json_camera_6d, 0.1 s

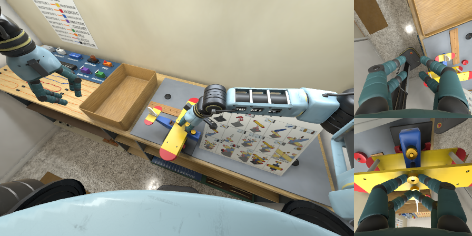R 39 20 562, -32 34 88, -52 71 -46, 16, tips 18 -16 130, 19 16 130, -19 6 127, -19 -6 127. L -330 -72 375, 0 54 84, 66 -63 41, 26, tips 19 21 131, 19 -21 131, -19 -21 131, -19 21 131. Base. Head 5 57. Camera 693, 0 -54 -84
{"right": {"position": [0.039, 0.020, 0.562], "rotation": [0.787, 0.614, 0.055, -0.525, 0.714, -0.464], "gripper": 0.016, "thumb": [0.018, -0.016, 0.130], "index": [0.019, 0.016, 0.130], "middle": [-0.019, 0.006, 0.127], "ring": [-0.019, -0.006, 0.127]}, "left": {"position": [-0.330, -0.072, 0.375], "rotation": [-0.747, -0.558, 0.360, 0.665, -0.628, 0.405], "gripper": 0.026, "thumb": [0.019, 0.021, 0.131], "index": [0.019, -0.021, 0.131], "middle": [-0.019, -0.021, 0.131], "ring": [-0.019, 0.021, 0.131]}, "base": [0.000, 0.000, 0.000], "head": [0.080, 0.998]}

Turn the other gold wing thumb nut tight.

{"right": {"position": [0.044, 0.015, 0.565], "rotation": [0.400, 0.908, -0.123, -0.900, 0.364, -0.240], "gripper": 0.002, "thumb": [0.019, -0.003, 0.125], "index": [0.019, -0.005, 0.120], "middle": [-0.019, -0.005, 0.122], "ring": [-0.019, 0.005, 0.122]}, "left": {"position": [-0.329, -0.072, 0.375], "rotation": [-0.747, -0.559, 0.360, 0.665, -0.628, 0.405], "gripper": 0.026, "thumb": [0.019, 0.022, 0.131], "index": [0.019, -0.021, 0.131], "middle": [-0.019, -0.021, 0.131], "ring": [-0.019, 0.020, 0.130]}, "base": [0.000, 0.000, 0.000], "head": [0.079, 0.998]}
